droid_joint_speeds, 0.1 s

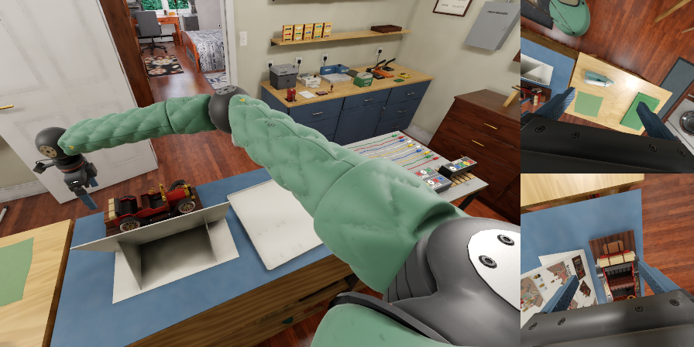R joints 86 9 -99 70 -91 79 -21, 886 132 221, 1 0 -100, 99 -13 1, 106. L joints 36 113 -17 114 116 -101 16, 469 651 656, 0 0 -100, 0 100 0, 110. Torso joints 883. Base. Head -34 41. Camera 133 -38 790, 62 -42 -66, -56 -83 1

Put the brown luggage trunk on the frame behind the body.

[0.10, 0.24, -0.02, 0.55, 0.03, 0.00, 0.30, 0.02, -0.02, 0.00, 0.03, -0.02, 0.00, -0.01, 0.00, 0.00, -0.009, 0.000, 0.000, 0.00, 0.00, 0.00]
